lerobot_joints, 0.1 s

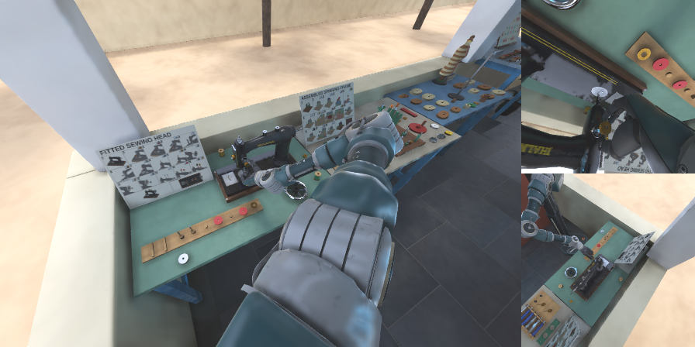R joints -19 81 -30 106 -24 -37 -45, 444 -501 187, 87 -50 1, 13 22 -97, 34, tips 15 22 124, 23 71 125, 6 71 126, -10 40 66, -21 39 60. Torso joints 840. Base. Head -57 50. Camera 94 -71 797, 35 -53 -77, -84 -55 0
{"j1.pos": -18.6, "j2.pos": 81.3, "j3.pos": -30.2, "j4.pos": 105.6, "j5.pos": -24.0, "j6.pos": -36.9, "j7.pos": -45.3, "grip.pos": 35, "thumb_x.pos": 15.3, "thumb_y.pos": 22.5, "thumb_z.pos": 124.1, "index_x.pos": 23.4, "index_y.pos": 70.9, "index_z.pos": 125.0, "middle_x.pos": 6.4, "middle_y.pos": 71.3, "middle_z.pos": 125.5, "ring_x.pos": -10.1, "ring_y.pos": 40.1, "ring_z.pos": 65.9, "little_x.pos": -21.3, "little_y.pos": 39.1, "little_z.pos": 59.5, "t1.pos": 839.9, "forward.pos": 0.0, "left.pos": 0.0, "turn_left.pos": 0.0, "pan.pos": -56.7, "tilt.pos": 50.1}

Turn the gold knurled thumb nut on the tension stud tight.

{"j1.pos": -8.3, "j2.pos": 76.4, "j3.pos": -36.7, "j4.pos": 106.9, "j5.pos": -10.9, "j6.pos": -51.7, "j7.pos": -76.2, "grip.pos": 35, "thumb_x.pos": 15.3, "thumb_y.pos": 22.2, "thumb_z.pos": 124.1, "index_x.pos": 23.3, "index_y.pos": 71.0, "index_z.pos": 124.8, "middle_x.pos": 6.3, "middle_y.pos": 71.6, "middle_z.pos": 124.8, "ring_x.pos": -10.2, "ring_y.pos": 40.2, "ring_z.pos": 65.8, "little_x.pos": -21.3, "little_y.pos": 38.7, "little_z.pos": 60.0, "t1.pos": 839.8, "forward.pos": -0.1, "left.pos": 0.0, "turn_left.pos": 0.0, "pan.pos": -56.7, "tilt.pos": 50.1}
